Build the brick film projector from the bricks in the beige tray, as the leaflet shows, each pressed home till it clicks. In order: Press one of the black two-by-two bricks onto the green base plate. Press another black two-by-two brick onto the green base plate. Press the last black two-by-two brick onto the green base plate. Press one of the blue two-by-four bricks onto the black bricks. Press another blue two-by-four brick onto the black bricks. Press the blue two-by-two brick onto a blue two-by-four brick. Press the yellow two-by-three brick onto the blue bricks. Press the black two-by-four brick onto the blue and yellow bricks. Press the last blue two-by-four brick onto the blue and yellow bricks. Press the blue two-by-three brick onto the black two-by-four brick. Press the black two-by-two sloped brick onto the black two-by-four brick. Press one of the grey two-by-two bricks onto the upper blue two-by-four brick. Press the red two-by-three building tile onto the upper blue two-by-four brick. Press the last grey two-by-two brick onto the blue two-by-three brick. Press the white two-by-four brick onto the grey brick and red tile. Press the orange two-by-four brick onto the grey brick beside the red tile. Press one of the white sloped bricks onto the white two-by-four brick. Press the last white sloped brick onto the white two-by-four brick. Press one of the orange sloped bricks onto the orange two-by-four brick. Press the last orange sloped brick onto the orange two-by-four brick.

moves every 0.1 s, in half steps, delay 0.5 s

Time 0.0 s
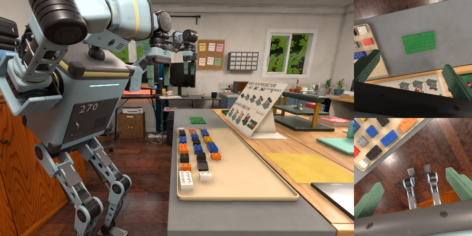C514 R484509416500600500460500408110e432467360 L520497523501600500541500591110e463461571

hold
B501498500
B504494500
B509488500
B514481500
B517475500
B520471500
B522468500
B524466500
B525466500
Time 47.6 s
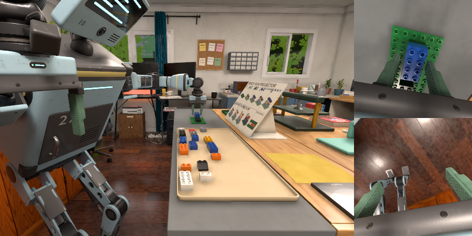C514 R451526308500600500460500409110e385488270 L536564536500600501600500500045e460509545

L473500392e508502496
L472502391497502500500e516500492
L471504388e524496489
L471506388e532494485
L473506389
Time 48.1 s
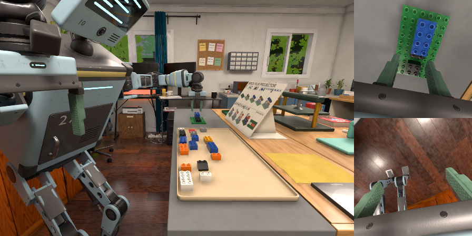C514 R450526308500600500460500409110e385488270 L533556521500600501600500500045e460509545

L472506391
L470506392499502502500
L472506391
L473506392e569488455
L472504391500502500500e572486448
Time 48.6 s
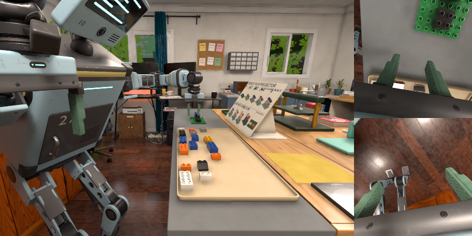C514 R450526308500600500460500409110e385488270 L525557491500600501600500499045e467508542

L473504392e574484436
L473506392e573488428
L473506392e571486421
L474506398
L478506411
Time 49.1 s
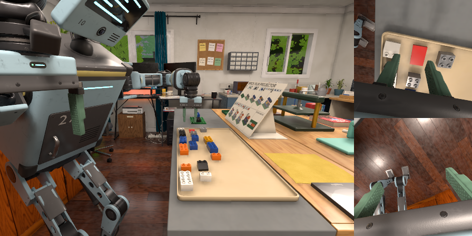C514 R451526308500600500460500409110e385488270 L518559461500600501600500497045e485505531

L482508429499502502500
L487510452
L492508471498502499500
L497504485
hold
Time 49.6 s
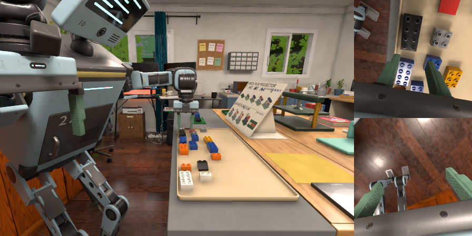C514 R450526308500600500460500409110e385488270 L511561433500600501600500497045e503502509

hold
hold
L500512500
L501524498
L501530498
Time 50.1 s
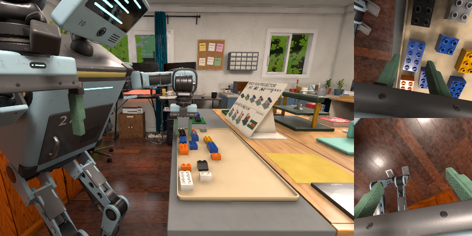C514 R450526308500600500460500409110e385488270 L509562425500600500600500496045e507502502

L500528500500498500500
L500520500
L500510500
L500504500
hold
hold
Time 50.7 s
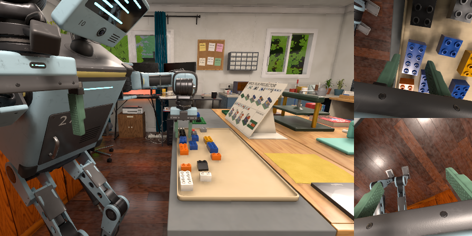C514 R451526308500600500460500409110e385488270 L509567425500600500600500496045e507505502

L500500500500500500460
L500500500500500500460
L500500500500500500463
hold
hold
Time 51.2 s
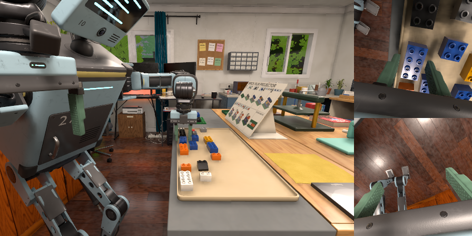C514 R450526308500600500460500409110e385488270 L509569425500600500600500496045e507506502

hold
L500488500e500488497
L500472503
L502456507
L505450517
L516458548500498500500
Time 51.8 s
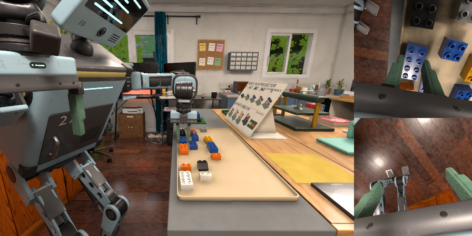C514 R450526308500600500460500409110e385488270 L509569425500600500600500496030e507506502

L523476580
L528488596
L529494599
L529496599
L530494598
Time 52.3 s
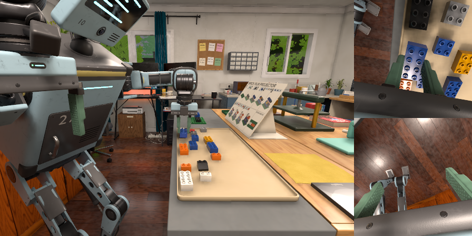C514 R450526308500600501460501409110e385488270 L511558433500600500600500497030e504501507

L530494598500498500500
L530496598
L530496598
L529496599
L529496599503498500500
